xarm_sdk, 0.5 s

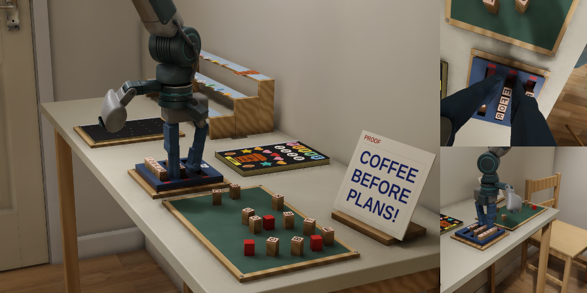R 643 125 29, 1 0 -100, -94 33 -1, 21. Camera -233 -922 502, 66 69 -30, 73 -69 0
arm.set_servo_cartesian([642.8, 124.7, 28.7, -179.7, 0.1, -109.4])
arm.set_gripper_position(198)

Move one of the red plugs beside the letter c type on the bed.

arm.set_servo_cartesian([640.0, 96.7, 58.6, -179.6, 0.0, -119.4])
